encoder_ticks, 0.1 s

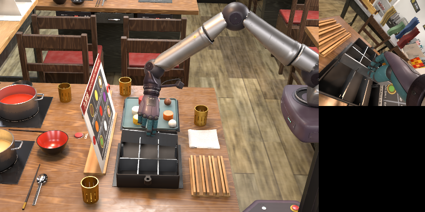R joints 17 62 14 67 -142 -60 56, 645 43 119, 11 12 -99, 0 99 12, 0, tips 15 40 124, 24 53 125, 6 53 125, -10 43 56, -22 42 51. Torso joints 698. Base. Camera 647 1340 1060, -2 -84 -54, -100 1 3
2242,2756,2208,2812,429,1370,2687,0,15,40,124,24,53,125,6,53,125,-10,43,56,-22,42,51,698,0,0,2048

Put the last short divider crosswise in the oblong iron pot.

2230,2782,2194,2778,422,1342,2716,0,16,53,118,22,47,122,5,47,122,-10,43,56,-21,41,51,698,0,0,2048
